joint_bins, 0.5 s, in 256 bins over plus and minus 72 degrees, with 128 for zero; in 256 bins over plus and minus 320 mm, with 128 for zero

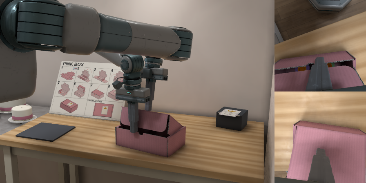R joints 81 14 -90 69 90 -93 -135, 657 -60 146, -19 -4 -98, 18 -98 1, 0. L joints 86 3 -109 91 83 -71 101, 546 -82 88, 4 0 -100, -19 98 0, 0. Torso joints 767. Base. Camera -368 -933 529, 72 66 -23, 67 -74 0

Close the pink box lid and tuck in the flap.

123 128 127 127 124 132 127 0 129 128 129 131 128 127 130 0 128 128 128 128
